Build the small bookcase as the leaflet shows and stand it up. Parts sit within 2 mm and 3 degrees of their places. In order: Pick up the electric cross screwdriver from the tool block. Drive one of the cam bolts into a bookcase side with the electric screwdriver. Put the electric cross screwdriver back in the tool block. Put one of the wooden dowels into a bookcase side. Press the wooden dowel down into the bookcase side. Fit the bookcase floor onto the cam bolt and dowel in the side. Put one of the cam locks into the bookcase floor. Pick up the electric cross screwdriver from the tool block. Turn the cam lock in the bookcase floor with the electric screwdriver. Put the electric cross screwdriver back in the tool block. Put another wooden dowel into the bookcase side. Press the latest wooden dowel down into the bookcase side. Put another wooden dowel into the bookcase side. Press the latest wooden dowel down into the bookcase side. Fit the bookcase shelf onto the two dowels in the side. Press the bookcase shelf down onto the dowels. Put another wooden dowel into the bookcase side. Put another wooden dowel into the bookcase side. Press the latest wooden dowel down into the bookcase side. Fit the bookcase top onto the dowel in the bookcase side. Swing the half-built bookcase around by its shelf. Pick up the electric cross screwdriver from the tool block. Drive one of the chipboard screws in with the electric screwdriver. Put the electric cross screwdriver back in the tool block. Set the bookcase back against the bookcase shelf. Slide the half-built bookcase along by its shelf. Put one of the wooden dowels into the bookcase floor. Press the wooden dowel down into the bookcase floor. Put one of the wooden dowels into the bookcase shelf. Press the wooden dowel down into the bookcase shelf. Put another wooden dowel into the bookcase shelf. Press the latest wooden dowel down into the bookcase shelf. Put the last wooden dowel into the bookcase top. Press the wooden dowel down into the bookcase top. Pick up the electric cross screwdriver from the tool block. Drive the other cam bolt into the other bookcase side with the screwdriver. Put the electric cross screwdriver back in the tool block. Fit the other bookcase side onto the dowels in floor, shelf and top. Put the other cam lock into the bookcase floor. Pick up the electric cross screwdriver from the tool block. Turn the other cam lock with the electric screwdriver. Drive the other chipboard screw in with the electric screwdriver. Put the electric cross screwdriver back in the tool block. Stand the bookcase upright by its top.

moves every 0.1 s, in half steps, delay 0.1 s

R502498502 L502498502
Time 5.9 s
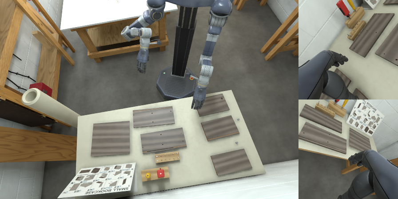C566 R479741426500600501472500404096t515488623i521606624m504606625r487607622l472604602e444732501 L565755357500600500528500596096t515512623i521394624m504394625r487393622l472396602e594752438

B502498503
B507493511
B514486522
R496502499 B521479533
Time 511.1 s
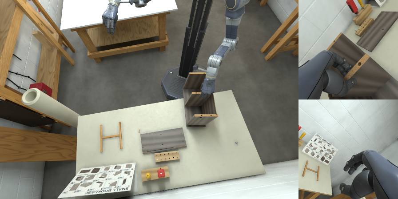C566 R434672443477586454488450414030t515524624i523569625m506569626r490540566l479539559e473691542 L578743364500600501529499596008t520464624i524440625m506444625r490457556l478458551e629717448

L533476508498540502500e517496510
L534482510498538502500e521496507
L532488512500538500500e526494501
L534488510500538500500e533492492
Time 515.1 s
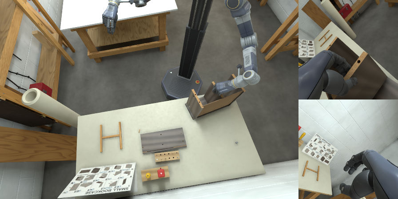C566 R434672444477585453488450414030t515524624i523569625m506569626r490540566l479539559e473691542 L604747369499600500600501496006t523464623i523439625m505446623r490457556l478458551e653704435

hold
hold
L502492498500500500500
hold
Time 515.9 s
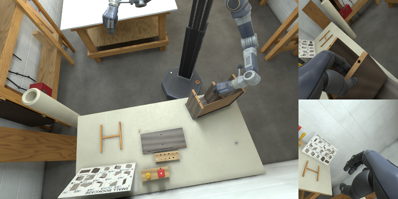C566 R434672443477586454488450414030t515524624i523569625m506569626r490540566l479539559e473691542 L604746368499600500600501495006t524464623i523440625m506446623r490457556l478458551e653704435

hold
hold
L500490502
L500490502500500500500
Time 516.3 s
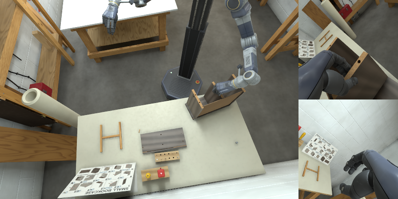C566 R434672443477586454488450414030t515524624i523569625m506569626r490540566l479539559e473691542 L604746368499600500600501495006t524464623i523440625m506446623r490457556l478458551e653704435

hold
hold
L501488504
hold
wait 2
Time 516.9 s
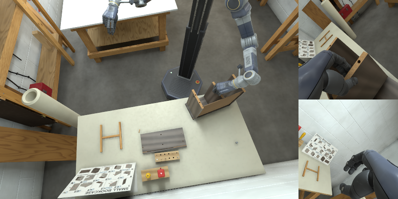C566 R434672443477586454488450414030t515524624i523569625m506569626r490540566l479539559e473691542 L604746368499600500600501495006t524464623i523440625m506446623r490457556l478458551e653704435

L499500504t500457475i497523489m499518489
L501514504t499480493i499510497m500508496
L504528501501498496500t500501500i501499500m500499500
L504532499t500503500i504497501m500498500
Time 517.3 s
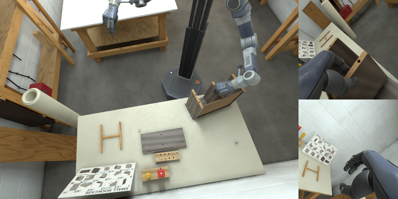C566 R434671444477585453488450414030t515524624i523569625m506569626r490540566l479539559e473691542 L604747368498600499600502495006t525464624i520440625m506446623r490457556l478458551e652704435

Lt499503500i501496500m500497500
Lt499503500i501496500m500496500
Lt495511500i501490500m500489501r500502504l501502502
Lt492511500i501493500m500488501r500501503l500501503
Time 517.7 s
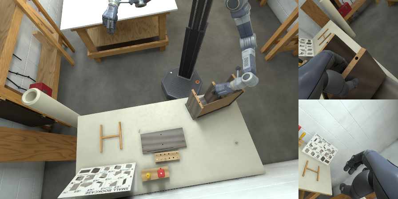C566 R434672443477586454488450414030t515524624i523569625m506569626r490540566l479539559e473691542 L604751368500600501600500496015t525468624i523435625m506441624r490457556l478458551e652705436

Lt493507500i501497500m500491501r500502507l501502506
Lt495502501
Lm500498501r500500504l500500503
Lt498500501r500500502l500500502
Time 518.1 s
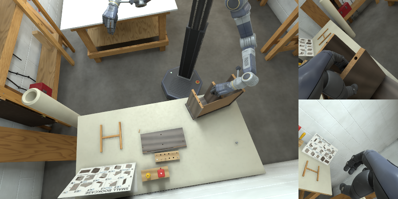C566 R434672443477585453488450414030t515524624i523569625m506569626r490540566l479539559e473691542 L604751368500600500600500496032t517477624i524430625m506431625r490459563l479461557e652705436

Lt499499500r500500502l500500502
L502498502
L502496502
L502474502r500500501
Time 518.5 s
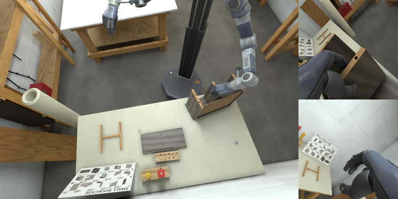C566 R434672443477586454488450414030t515524624i523569625m506569626r490540566l479539559e473691542 L604751368500600501600500496032t516477625i524430625m506430625r490459565l479461559e652705436

L500448502
L500438502
L500442502
L502462502
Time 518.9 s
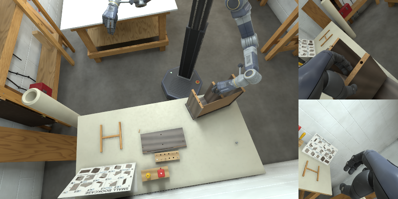C566 R434672443477586454488450414030t515524624i523569625m506569626r490540566l479539559e473691542 L604740368500600500600500496032t516476625i524430625m506430625r490459566l479461559e654703434

L502486502
hold
hold
hold
hold
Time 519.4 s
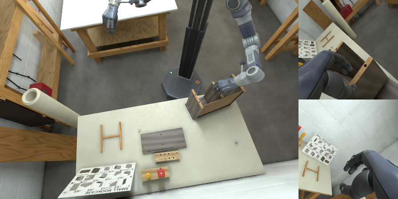C566 R434672443477586454488450414030t515524624i523569625m506569626r490540566l479539559e473691542 L605737368500600501600500496032t516476625i524430625m506430625r490459566l479461559e654702433

L502500502
L502500500
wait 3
Lt499501500i500499500
Lt499507501i499492502m500507495
Lt499519502i496479502m499521481
Lt500529499i496470499m499524465
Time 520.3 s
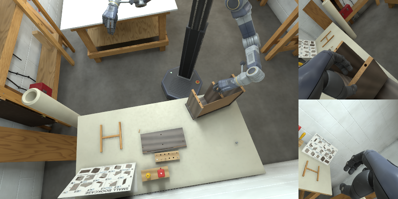C566 R434672443477586454488450414030t515524624i523569625m506569626r490540566l479539559e473691542 L605737368500600501600500496036t515480625i523425627m506434622r490459566l479461559e654702433

Lt500528497i494474496m500517459
Li495485496m501507473
Li496494498m501501485
Lm501501494
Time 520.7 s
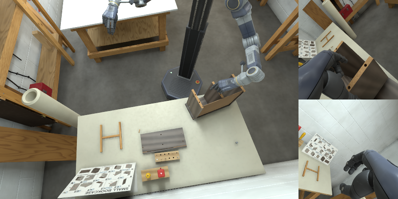C566 R434672443477586454488450414030t515524624i523569625m506569626r490540566l479539559e473691542 L605737368500600501600500496070t515510623i516395624m506456579r490459566l479461559e654702433

Lm500500496
hold
R505498509 L500494502500496500500t501489501i500506502
R516498528 L494484503498486502500t501484501i500512502e504504512
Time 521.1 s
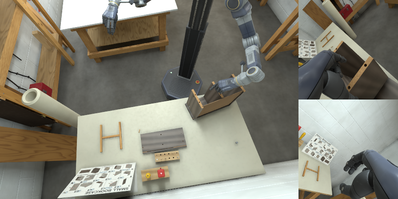C566 R434672443477586454488450414030t515524624i523569625m506569626r490540566l479539559e474691542 L605737368500600501600500496071t515511623i515394624m506457574r490459566l479461559e654702433

R525498551 L489474506497476504500t500485498i499512502
R534498570 L485466508495470507500t500489492i500511497
R539500582 L481460509493466509500t500488484i500509492
R539500584e564524524 L481458507493464509500t500490485i500510486
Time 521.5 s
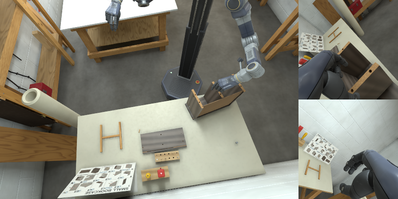C566 R440672455477585453488450414030t515524624i523569625m506569626r490540566l479539559e484695549 L602731368497600497599504515043t515492619i515411624m506456574r490459566l479461559e653706439

R539500582502500500500e563522518 L481460507495464509500t501489490i501511485
R539500578 L478462505495464509500t501489496i501510490
R536500572e560506526 L478462505495464509500t502489499i502510496
R528500559e552496529 L481460507495464509500t501490500i501509499
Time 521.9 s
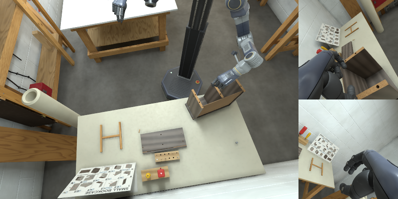C566 R448672472476585454488450414030t515524624i523569625m506569626r490540566l479539559e499699553 L596722369491599492590512541022t517478607i516425608m506456574r490459566l479461559e647711446

R520500544e535496520 L481460507495464509500t501494500i501508500
R511498523 L479460507495464509500i500506500
L479460507495464509500t500501499i501503499
L478460505495464509500t500497497i502511495m500500498r500500498l500500499
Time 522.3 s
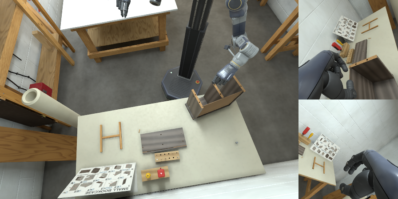C566 R452671479477585454488450414030t515524624i523569625m506569626r490540566l479539559e503698555 L592713370488598485575519564010t518470607i517434608m506457574r490459566l479461559e641714450

L478462505495464507500t499500500i500502500m501500500r500501500l500501500
L479462507495464507500t500495498i501507498m500500499r500500499l500500499
R502500502 L481464509495466509500t500501501i499496502m500500501r500500501l501500501
L485470506495472507500
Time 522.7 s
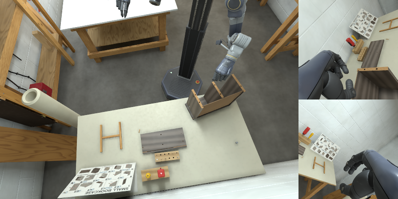C566 R451672479477586454488451414030t515524624i523569625m506569626r490540566l479539559e503698555 L587705371487597478553526581004t517468605i518440606m506457573r490460565l478461559e635716450

L490478503497480504500
L496488503498490502500
hold
hold
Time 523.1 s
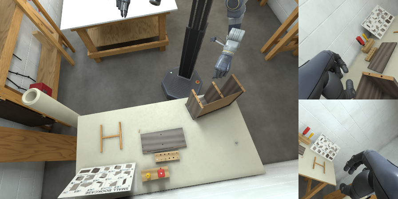C566 R451672479477586454488451414030t515524624i523569625m506569626r490540566l479539559e503698555 L585701371487596474542529586008t517469606i518436608m506457574r490460566l479461560e634716449

hold
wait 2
R501498504
hold
hold
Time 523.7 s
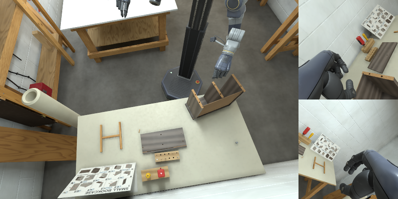C566 R451671479477586454488450414030t515524624i523569625m506569626r490540566l479539559e503698555 L585701371487596474542529586008t517470606i518436608m506457574r490460566l479461560e634716449

hold
B501500500
B504498501
B510494501
R498500498 B517490502
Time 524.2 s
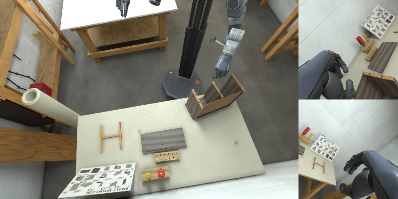C566 R451671479477586454489450414030t515524624i523569625m506569626r490540566l479539559e501698554 L585701371487596474542529586008t517470606i518436608m506457574r490460566l479461560e633716448

B523487503
B528484504
B534481504
B539478504
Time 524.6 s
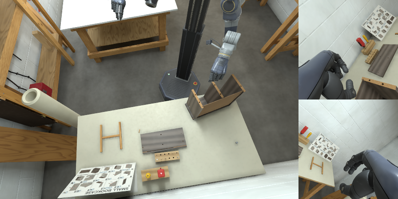C566 R440671471477586454489450414030t515524624i523569625m506569626r490540566l479539559e489698545 L575701364487596474541529586008t517470606i518436608m506457574r490460566l479461560e622716441

B543476505
B547474506
B551472507
B555469507
